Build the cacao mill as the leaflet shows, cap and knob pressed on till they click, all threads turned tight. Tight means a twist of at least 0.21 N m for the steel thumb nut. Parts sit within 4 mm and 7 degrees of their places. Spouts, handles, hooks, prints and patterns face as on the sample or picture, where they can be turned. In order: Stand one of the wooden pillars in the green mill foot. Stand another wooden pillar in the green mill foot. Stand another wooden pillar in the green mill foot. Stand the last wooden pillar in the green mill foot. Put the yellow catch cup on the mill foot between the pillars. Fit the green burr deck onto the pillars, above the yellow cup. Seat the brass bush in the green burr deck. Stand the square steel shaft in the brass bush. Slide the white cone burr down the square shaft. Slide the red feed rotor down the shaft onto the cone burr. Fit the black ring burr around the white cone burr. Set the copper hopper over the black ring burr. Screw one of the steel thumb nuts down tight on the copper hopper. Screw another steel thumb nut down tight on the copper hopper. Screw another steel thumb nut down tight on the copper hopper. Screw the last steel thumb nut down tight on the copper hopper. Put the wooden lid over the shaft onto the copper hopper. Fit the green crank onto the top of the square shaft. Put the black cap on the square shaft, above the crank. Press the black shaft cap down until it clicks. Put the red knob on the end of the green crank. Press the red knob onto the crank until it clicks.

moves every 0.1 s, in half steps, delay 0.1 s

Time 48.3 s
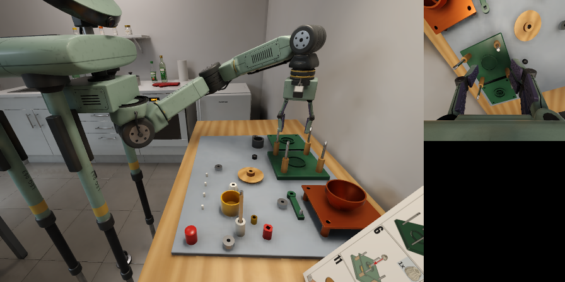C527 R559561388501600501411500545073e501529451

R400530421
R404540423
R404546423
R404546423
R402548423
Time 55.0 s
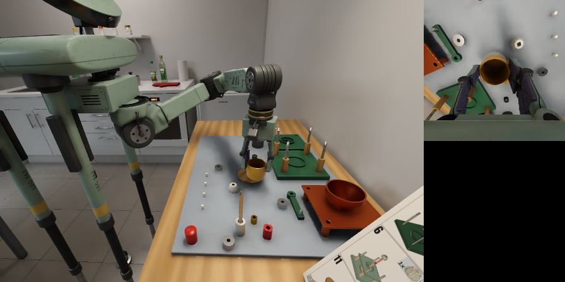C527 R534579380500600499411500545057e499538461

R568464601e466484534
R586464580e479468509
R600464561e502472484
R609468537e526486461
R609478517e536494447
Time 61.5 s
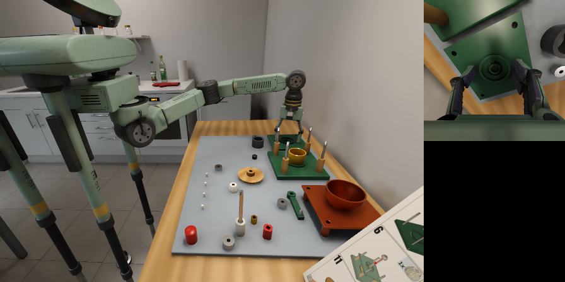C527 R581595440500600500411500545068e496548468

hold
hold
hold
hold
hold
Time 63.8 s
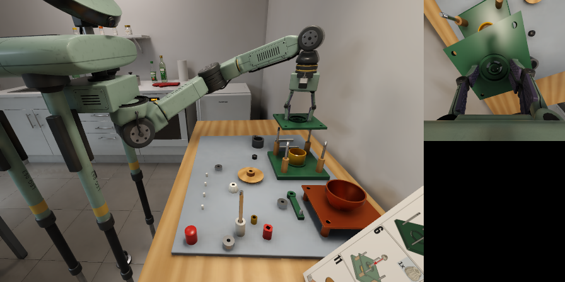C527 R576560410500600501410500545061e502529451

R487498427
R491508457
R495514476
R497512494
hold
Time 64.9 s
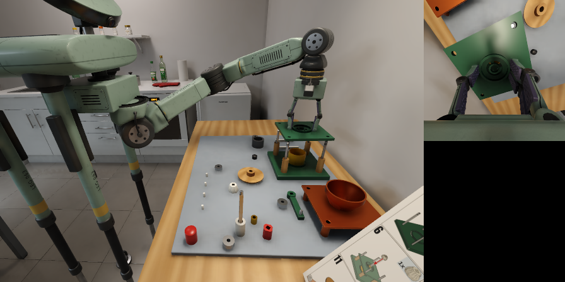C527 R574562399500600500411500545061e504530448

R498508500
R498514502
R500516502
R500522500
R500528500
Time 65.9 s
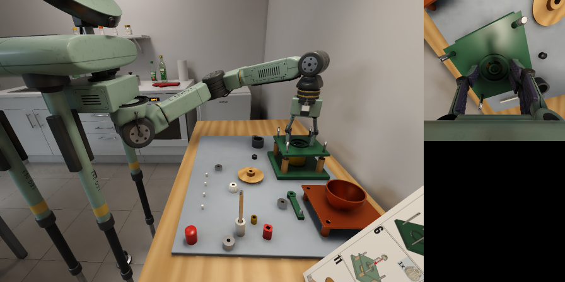C527 R574578399500600500410500545061e504538453

R500514500
R500506500
hold
hold
R500502500500500500510
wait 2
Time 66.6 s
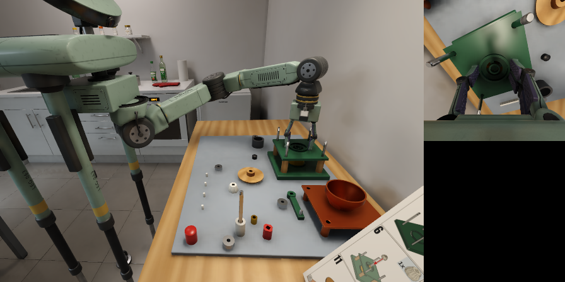C527 R574580399500600500410500545061e504538453

hold
hold
hold
R500500500
hold
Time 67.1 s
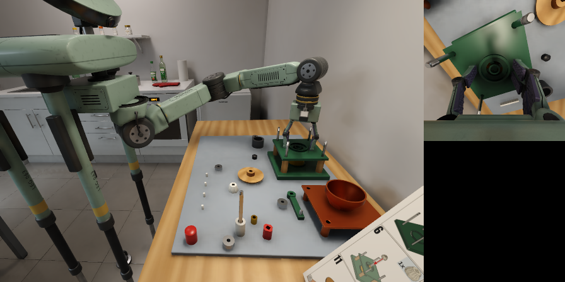C527 R574581399500600500410500545071e504539453

R500492500
R500480498
R493458491
R484436482500498500500
R469422463500494500460
R453422443500492500460
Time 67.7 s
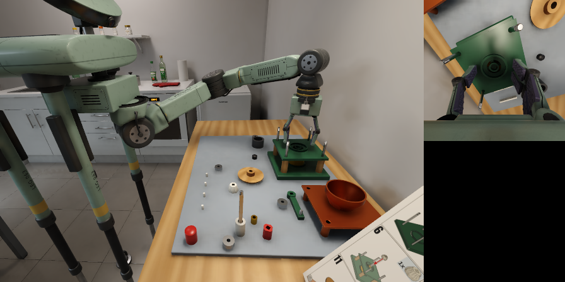C527 R572571396500600500410500544071e504533450

R439442425500492500460
R429474414500492500462
R427506410500490502500
R427530410500488502500
R429544412498488500500
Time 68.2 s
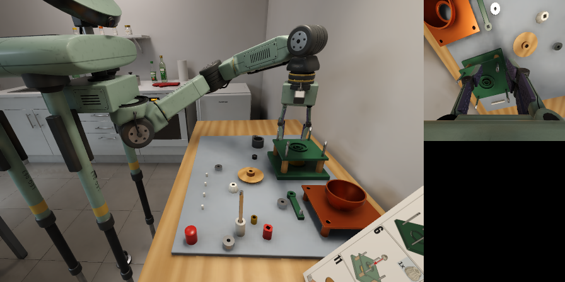C527 R554564374500600501406500535035e504527445

R427554414498488500500
R430554418498490502500
R431554416498490502500
R431556414500490500500
R431556416500490500500e527522453
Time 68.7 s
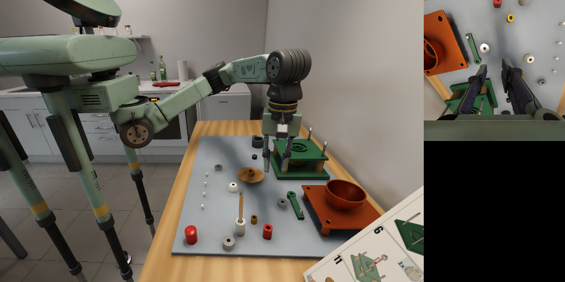C527 R537576354500600500404500527030e508528437

R439550427498490500500e531538454
R448544438498492502500e527536456
R463534456498494500500e514516468
R479528474
R493520491
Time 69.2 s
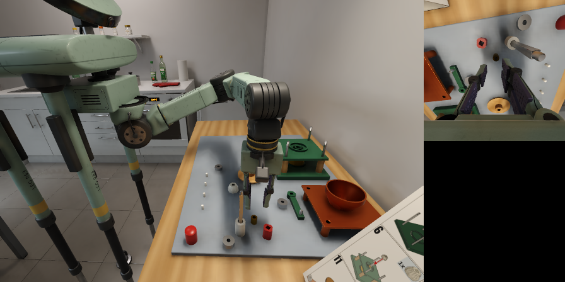C527 R524588338501600500402501520030e513534428

R498512498
hold
hold
hold
hold
R502514500
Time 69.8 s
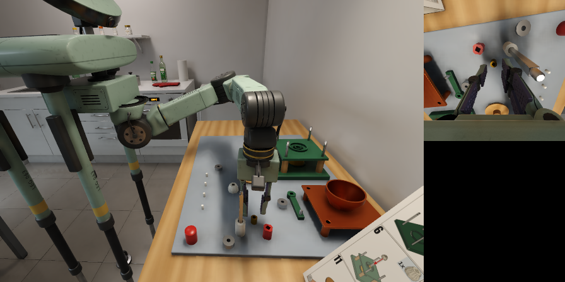C527 R523589338500600500402501520030e513535428

R504530500
R504538500
R502534500
R500520498
hold
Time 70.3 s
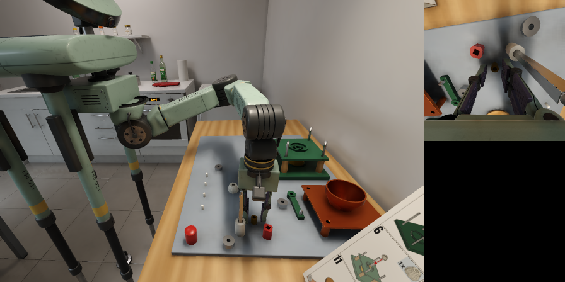C527 R524597338500600500402500520030e514538428

hold
R500500502500500500479
hold
hold
hold
hold
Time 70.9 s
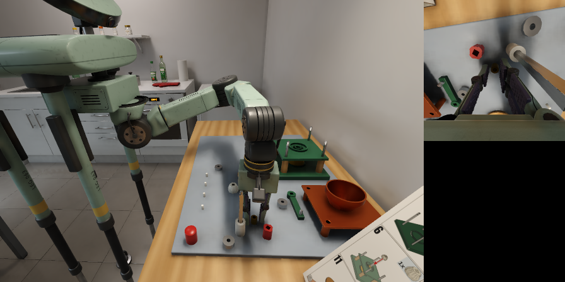C527 R524597338500600500402501520015e514538428

hold
hold
hold
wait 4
R502486500
R508470503
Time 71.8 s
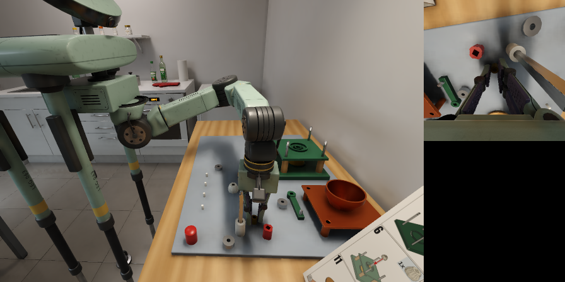C527 R524597338500600500402500520014e514538428

R530458515
R558454527
R584458542
R597462553
R596464565
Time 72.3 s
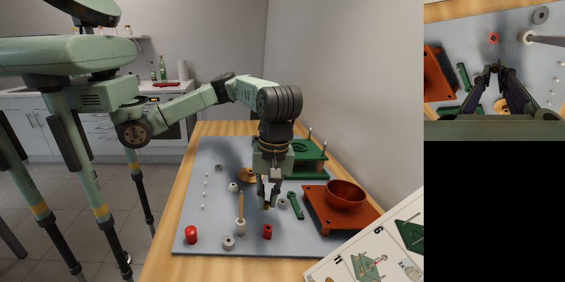C527 R537586344500600499402500520014e512536432

R590462576
R583462585
R577462591502500500500
R568464593
R566464599
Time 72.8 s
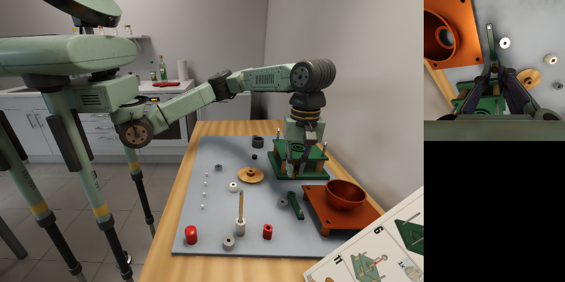C527 R559577365500600500402500520014e509534439

R563470607
R555478604500500502500
R544490595503500512500
R532500581507500521500
R521508558507500525500
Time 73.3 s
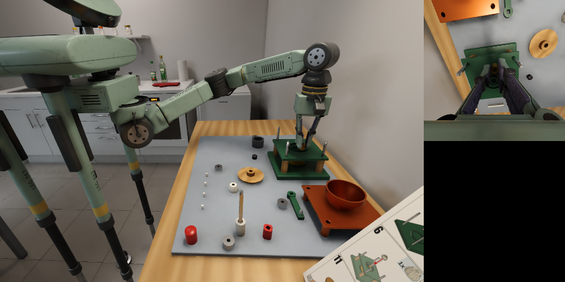C527 R573571390494600500402494520014e508534443

R515510541507502523500
R509516523506502517500
R503520512503500512500e508504481
R500516504
hold
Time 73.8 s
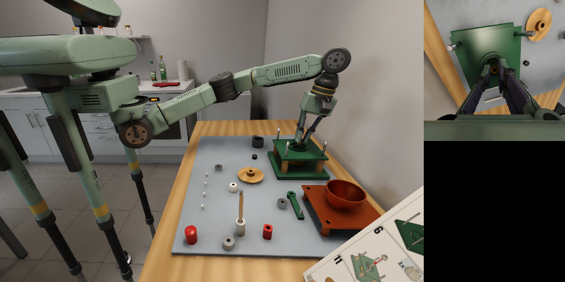C527 R575575399478597504405477520014e511536436

R500500500
hold
hold
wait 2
R500506500
R500510500502500500500
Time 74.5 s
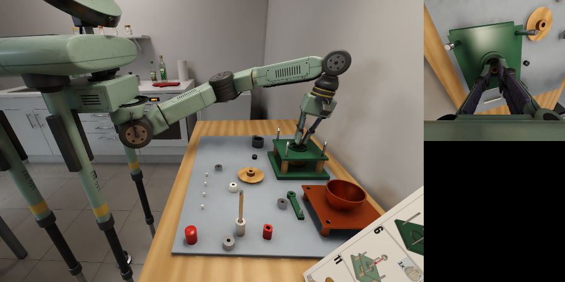C527 R575576399478597504405478520014e511536437

R500512500
R500508500
R502504500
R504502500
R504504500497500494500
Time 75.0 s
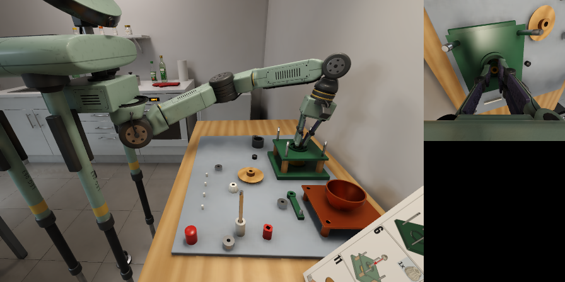C527 R576577399478597505405477520014e511537437

R502504500497500488500
R498504502496500480500
R496504502495500476500
R492504503495500474500
R492506503495500478500
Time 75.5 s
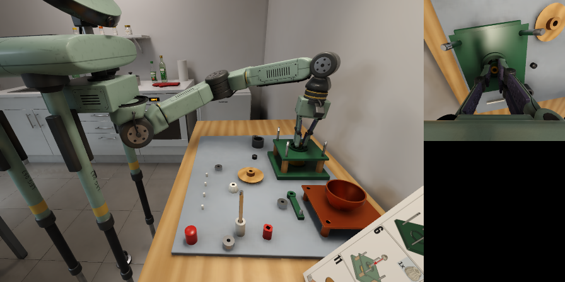C527 R575577399497600501402496520014e506536448

R496504500499500488500
R498504500500500496500
hold
hold
R500504500500500500510
hold
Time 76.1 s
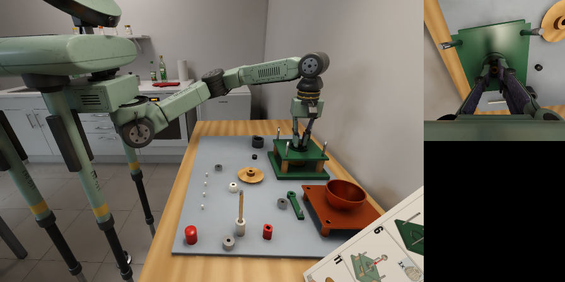C527 R574577399500600500402500520014e504535452

hold
hold
R498498500
R500492500
R500484500
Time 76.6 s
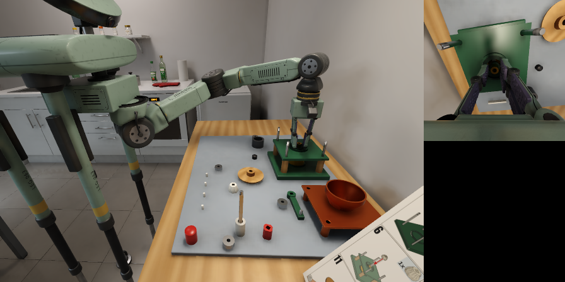C527 R574578399500600500402500520024e504535452

R500482500
R498484500
hold
hold
hold
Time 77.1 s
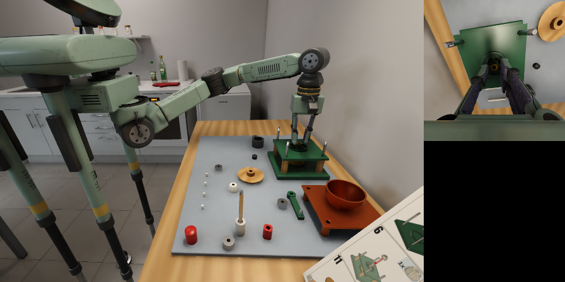C527 R574574399500600500402500520024e503534452

R500500500500500500476
hold
hold
hold
hold
hold
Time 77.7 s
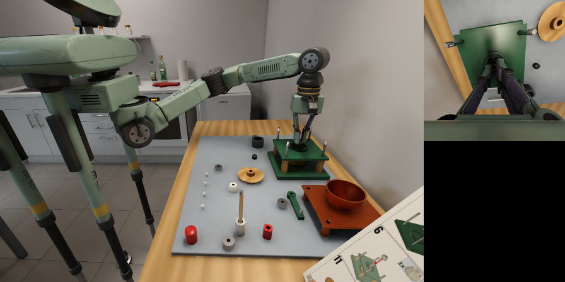C527 R574574399500600500402500520000e503534452

R500506500
R500516500
R502524500
R502526500
R504528500
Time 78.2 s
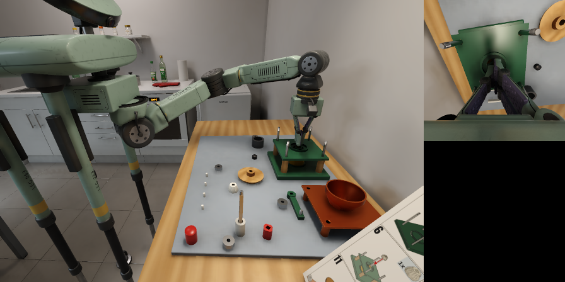C527 R574577399500600500402500520000e504535452

R504534500
R506534499
hold
hold
R506510501
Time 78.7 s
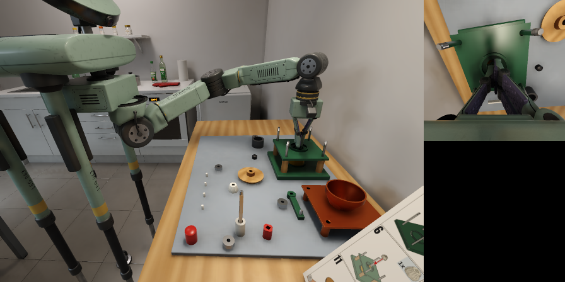C527 R574578399501600500402501520000e504536452

R504484498
R492448485
R470414467500498500526
R447418442
R432442422500496500500
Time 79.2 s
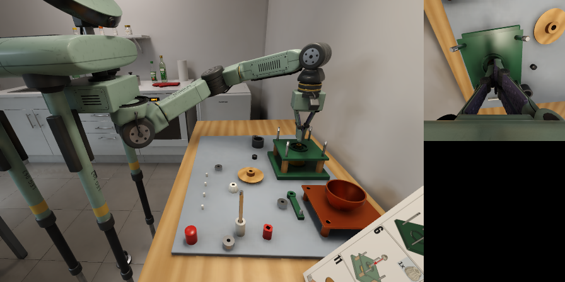C527 R571566395500600500402500519000e503529449

R423470409
R416486403500496500500
R414496402500496502500
R413496400500496502500
R413496400500496502500
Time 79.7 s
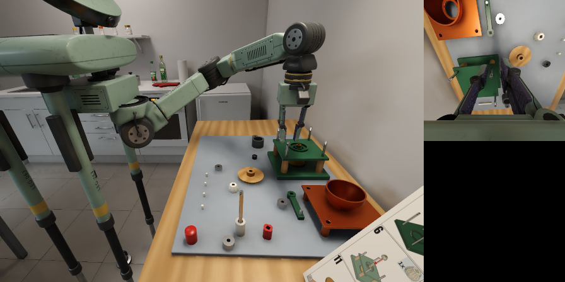C527 R548560369500600501401500516026e502523443

R413496400498494500500e521502453
R413496400e522504447
R414496402498496502500e517494440
R418496405500496502500e520500431
R418496405500496500500e521508425
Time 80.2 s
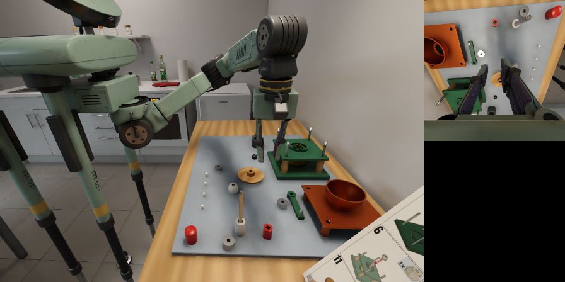C527 R528559346500600501401500512026e507521428

R430498418498496500500
R444500436
R465508460
R481516478
R495514493
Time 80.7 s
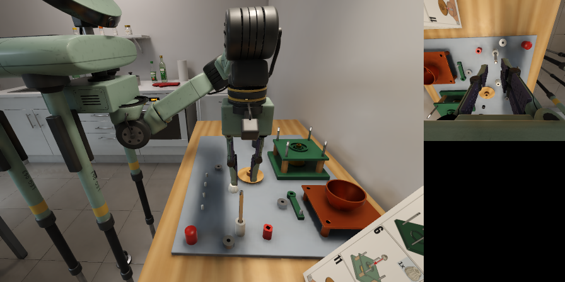C527 R514559329500600500400500510026e508521416

hold
hold
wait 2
R500512500500498500500
R502528500
R502542502
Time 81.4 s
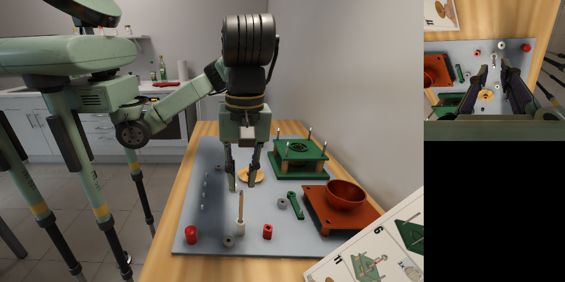C527 R513562329500600500400500509026e509522417

R502550502
R500552500
R500550500
R500542500
R500532502
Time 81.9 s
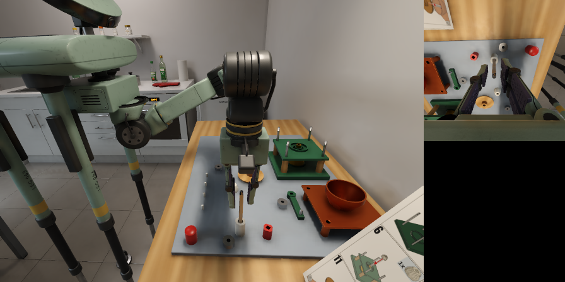C527 R514576329500600500400500509026e511527418

R500516500
hold
R500500500
R500500500500500500474
hold
